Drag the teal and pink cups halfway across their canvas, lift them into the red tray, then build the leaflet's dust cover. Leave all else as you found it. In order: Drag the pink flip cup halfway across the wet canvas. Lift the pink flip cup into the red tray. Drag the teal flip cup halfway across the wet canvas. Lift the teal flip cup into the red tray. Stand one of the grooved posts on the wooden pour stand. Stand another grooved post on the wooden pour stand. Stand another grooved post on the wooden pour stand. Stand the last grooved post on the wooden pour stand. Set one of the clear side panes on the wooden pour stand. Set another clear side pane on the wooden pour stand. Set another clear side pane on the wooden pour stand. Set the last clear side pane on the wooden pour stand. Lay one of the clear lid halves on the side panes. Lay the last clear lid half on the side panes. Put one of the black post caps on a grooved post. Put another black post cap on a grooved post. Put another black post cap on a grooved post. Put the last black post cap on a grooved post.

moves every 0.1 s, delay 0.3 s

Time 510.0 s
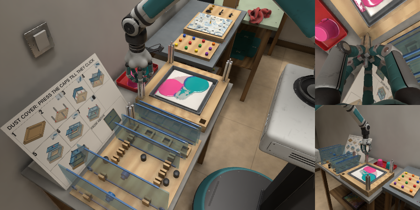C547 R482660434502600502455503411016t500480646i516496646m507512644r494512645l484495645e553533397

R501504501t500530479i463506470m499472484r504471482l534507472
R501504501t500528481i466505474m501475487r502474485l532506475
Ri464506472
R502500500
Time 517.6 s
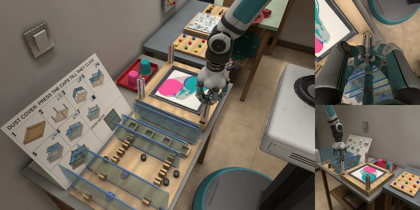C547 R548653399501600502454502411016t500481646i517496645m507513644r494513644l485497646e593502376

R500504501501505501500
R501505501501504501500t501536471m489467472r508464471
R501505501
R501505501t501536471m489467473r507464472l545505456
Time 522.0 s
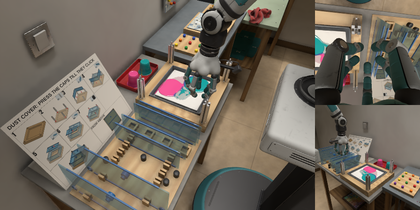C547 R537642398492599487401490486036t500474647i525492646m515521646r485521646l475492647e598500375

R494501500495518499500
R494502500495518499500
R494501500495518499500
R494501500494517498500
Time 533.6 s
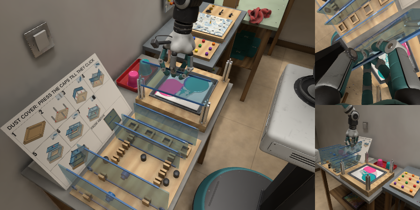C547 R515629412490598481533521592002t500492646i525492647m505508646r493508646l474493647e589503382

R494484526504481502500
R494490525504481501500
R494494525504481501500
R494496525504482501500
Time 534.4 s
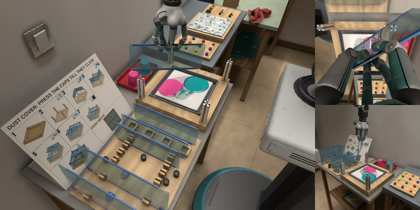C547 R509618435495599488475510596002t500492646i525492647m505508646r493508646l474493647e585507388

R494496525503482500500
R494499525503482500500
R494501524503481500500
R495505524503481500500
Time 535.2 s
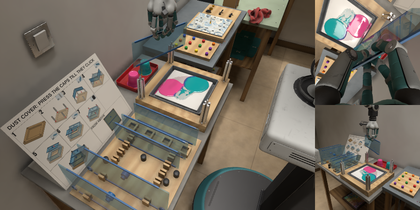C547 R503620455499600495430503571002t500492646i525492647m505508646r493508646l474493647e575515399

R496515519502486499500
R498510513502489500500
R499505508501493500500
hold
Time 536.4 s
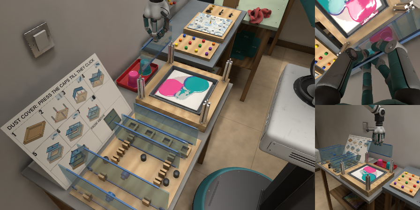C547 R500629467502600499412502547002t500492646i525492647m505508646r493508646l474493647e569523407

R501511499
R501511499500500501500
R501509500
R502508500
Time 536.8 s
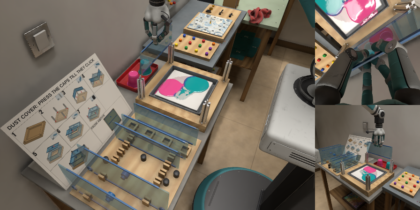C547 R500634467501600499412501547002t500492646i525492647m505508646r493508646l474493647e568525407

R501507500
R501505500
R501502500
hold
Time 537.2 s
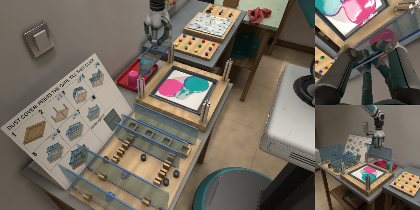C547 R500638467500600499412501548002t500492646i525492647m505508646r493508646l474493647e567526408

hold
hold
R501503500
R501508500
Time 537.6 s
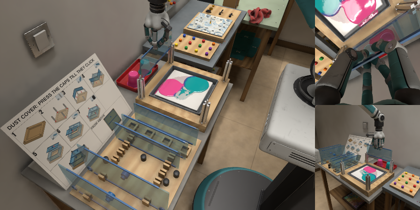C547 R500639467500600499412501547002t500492646i525492647m505508646r493508646l474493647e567526408

R501516499
R501521499
R502527500
R501529500
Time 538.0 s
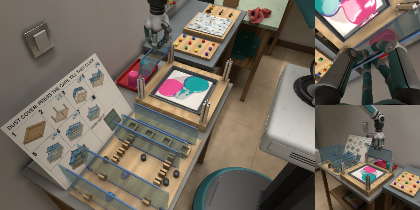C547 R500643467500600499412501547002t500492646i525492647m505508646r493508646l474493647e566528409

R501530500
R501527500
R502521500
R501514500
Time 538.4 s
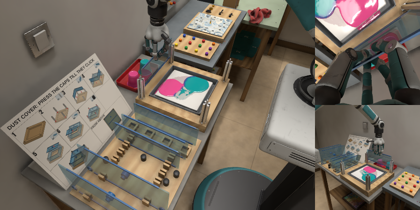C547 R500657467500600499412501547002t500492646i525492647m505508646r493508646l474493647e563533412

R501508500
R501505499
hold
hold
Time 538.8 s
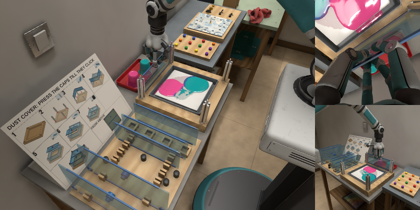C547 R500663467500600499412501548002t500492646i525492647m505508646r493508646l474493647e561537414

hold
Rt500500501i500500499m495494496r505495496l501500500
Rt500499500i499500500m500499500r500499500l500501500
R502498500i501500500m501501500r499500500l499500500
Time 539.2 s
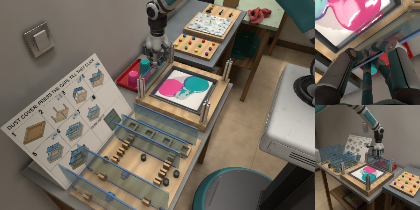C547 R500663467500600499412501547002t500492646i525492647m505508646r493508646l474492647e561537414

Rr499501500
R502498499t500500499i502501500l498501500
R502495499t500499500i502501500m500501500r500501500l498501500
R502488499t500495500i506500500m503504500r497504500l494499500
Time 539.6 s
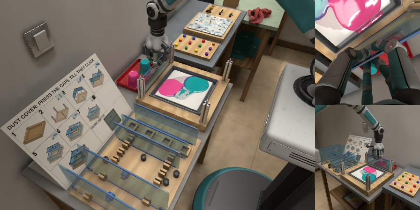C547 R500663467500600499412501547006t500491647i525491648m507509646r492509647l474491647e561537414

R501481498500501500500t500488500i509498499m508510499r494510499l491498499
R501477493501504500500t500485500m509512499r492512499l491497499
R502478488501507500500i504498499m506508500r495508500l495498499
R503485480500511500500i500499500m503504501l499499500
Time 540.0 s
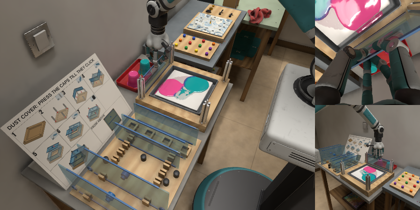C547 R501658466500600499413500549021t500482646i532490647m511515646r488515646l467490647e562535413

R504494475500515500500i498500500l502500500
R503500471500517500500i497501500r500500501l503500500
R503502469500518500500i497501500l503501500
R504503468500518500500i497501500l503501500
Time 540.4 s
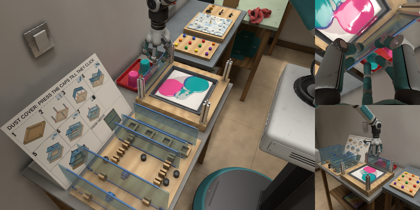C547 R501653459500600500421500561036t500474646i534489647m515521646r485521646l464489646e564528408

R504504468500518500500i497501500l503501500
R504504469500519500500i497501500l503501500
R504504469500519500500i497501500l503501500
R503503469500518500500i497501500l503501500
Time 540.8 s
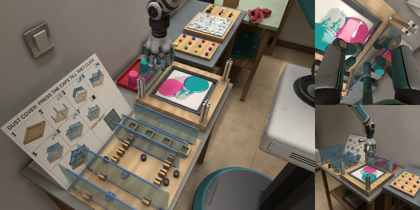C547 R502654445500600501440499580036t500474646i530490647m515521646r485521647l468490646e565523401

R504504469500518500500i497501500l503501500
R504504469500519500500i497501500l503501500
R504503468500519500500l503501500
R504503468500519500500l503501500
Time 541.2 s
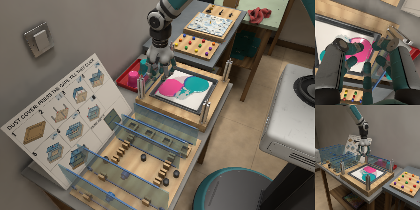C547 R504656432501600501464499593036t500474646i527491647m515521646r485521647l471491646e565520395

R504504469500518500500
R504504469500518500500
R504504469500519500500
R504504469500519501500
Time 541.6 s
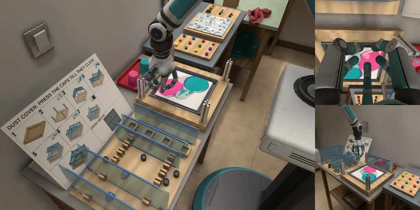C547 R505658418501600502491498600036t500474646i525492647m515521646r485521647l475492646e565518389

R504503470500518501500
R504503470500518500500
R504504469500518500500
R503504472500517500500
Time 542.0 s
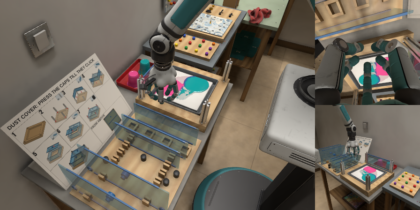C547 R506660405501600502518498598036t500474646i525492647m515521646r485521647l475492646e564517383

R503503477500515501500
R503501484499510501500
R503500490499506500500
R502500496
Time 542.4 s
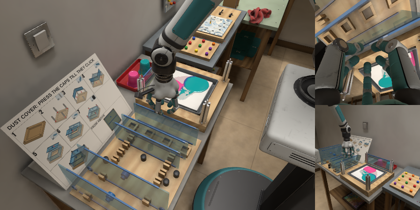C547 R507662393501600502542497591036t500474646i525492647m515521646r485521647l475492646e563516378

R501500499500501500500
R501499500
hold
hold
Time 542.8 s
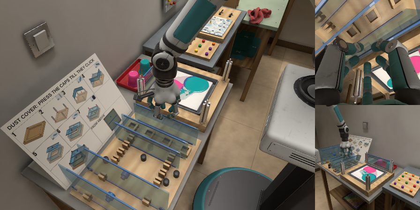C547 R507663390502600502547498588036t500474646i525492647m515521646r485521647l475492646e563516377

R501503500
R501507501
R502510501
R502511501
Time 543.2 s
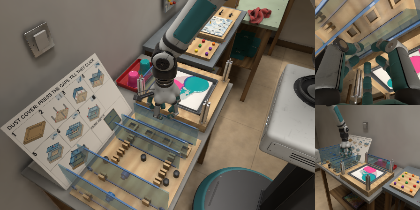C547 R507663390502600502547498588036t500474646i525492647m515521646r485521647l475492646e563516377

R502510501
R502509502
R502507502
R502507502
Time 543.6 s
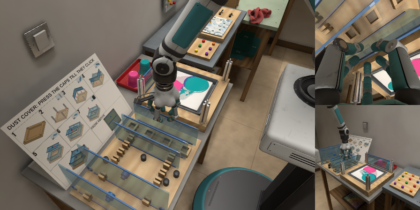C547 R507668391502600502547498588036t500474646i525492647m515521646r485521647l475492646e560519378

R502506501
R502504501
R501502501
hold
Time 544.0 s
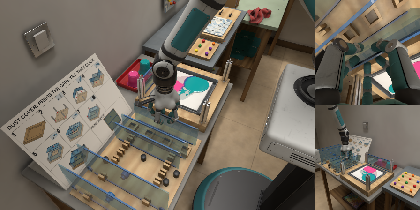C547 R508671391502600502547498588036t500474646i525492647m515521646r485521647l475492646e558521379

hold
hold
Rt500512501i501500500m495493500r505493500
Rr506492500
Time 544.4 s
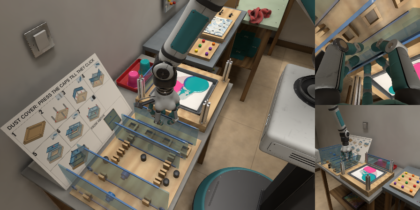C547 R508672391502600502547498588036t500474646i525492647m515521646r485521647l475492646e557521379

Rt500513500m494492500r506492499
Rt500509499m493491497r508490496
Rm493490496r508489495
Rm492489495r508489495
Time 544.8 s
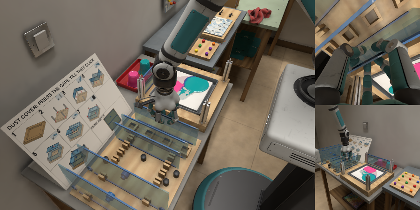C547 R508672391502600502547498588015t500488647i525492647m510514647r490513647l475492646e557521379

Ri499501500m492490495r508489494l500501501
Rt500503499i499502500r509489493l499502501
Rt500504499i499504500l499504501
Rt500507497i498506499l499506500
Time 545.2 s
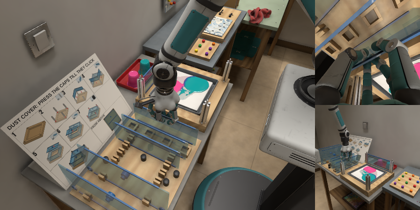C547 R508672391502600502547498588003t500490647i526490647m506507645r494507645l475490647e557521379

Rt500508496i498508498l499508499
Rt500509494i498509497m489488489l499509498
hold
hold
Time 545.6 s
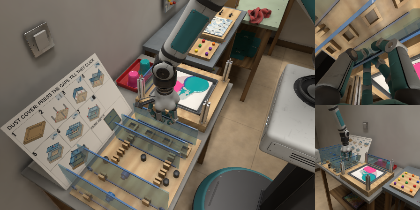C547 R508672391502600502547498588002t500491648i525491647m506507646r494506646l475491647e557521379

R502496500t500501500i500500501l500501500
R502492500
R501485500i500502500
R501478500t500505498i499505499l501505500
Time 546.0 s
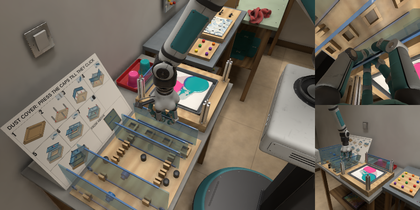C547 R508671391502600502547498588002t500490648i525490647m506506645r494506646l475490647e558521379

R502469502t500507496i499508498l501508500
R502462505t500509494i499510498l501510499
R503457510
R505456515
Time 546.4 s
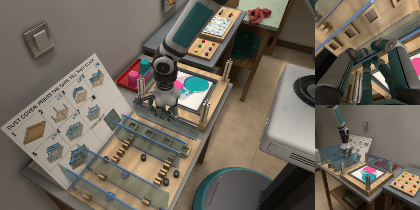C547 R508663391501600502547498588001t500490648i525490647m506505644r494505645l475490647e563516378

R507458521499500501500
R509460525
R511463530
R511467532499500500500
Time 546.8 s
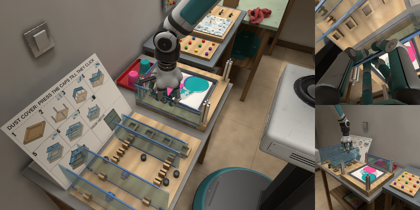C547 R510643399500600501547499588001t500491647i525491647m505506645r494506646l475491647e576508377

R510474531
R509481529
R508488522500500500500
R506494514
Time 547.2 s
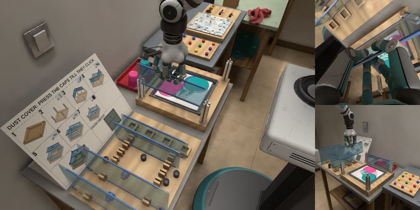C547 R514631412500600499547501588001t500491647i525491647m505506645r494506646l475491647e585504379

R504498507
hold
hold
hold
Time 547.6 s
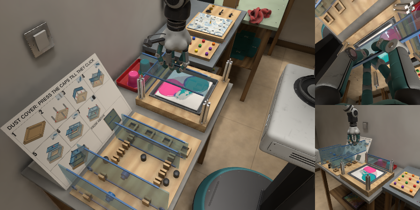C547 R515629417500600499547501588001t500491647i525491647m505506645r494506646l475491647e587504380

R501500501497500501500
R502502502495500502500
R502503503494500502500
R502502502494500502500
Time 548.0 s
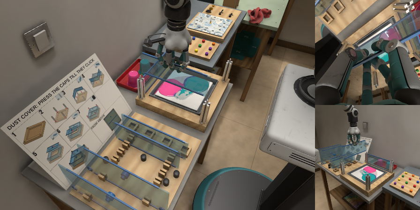C547 R515629417499600497547503588001t500491647i525491647m505506645r494506646l475491647e587504381

hold
R502500501
hold
R501499500499500500500
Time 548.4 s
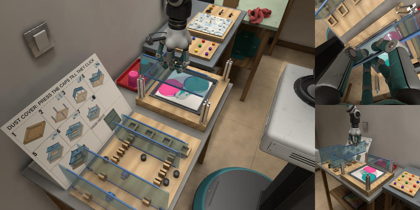C547 R515630417497600490547510588001t500491647i525491647m505506645r494506646l475491647e586505383

hold
hold
hold
hold
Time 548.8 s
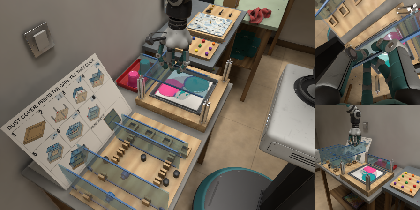C547 R515630417497599490547510588001t500491647i525491647m505506645r494506646l475491647e586505383

R503499500
hold
hold
hold
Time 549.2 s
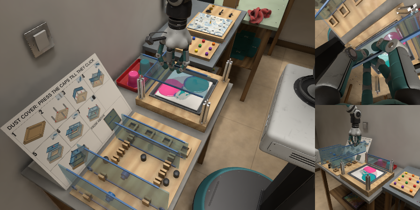C547 R516631417497599490547510588001t500491647i525491647m505506645r494506646l475491647e586505383

R502503500
R502507500
R501510500
R501510501
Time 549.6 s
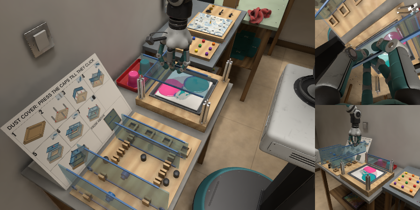C547 R516631417497599490547510588001t500491647i525491647m505506645r494506646l475491647e586505383

R501510500
R502509500
R502507500
R501505501
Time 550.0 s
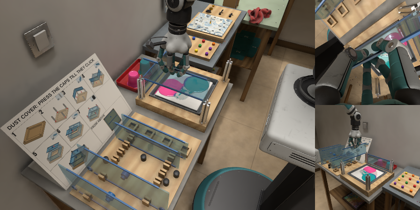C547 R516636417497599490547510588001t500491647i525491647m505506645r494506646l475491647e583506385

hold
R501500500
hold
hold
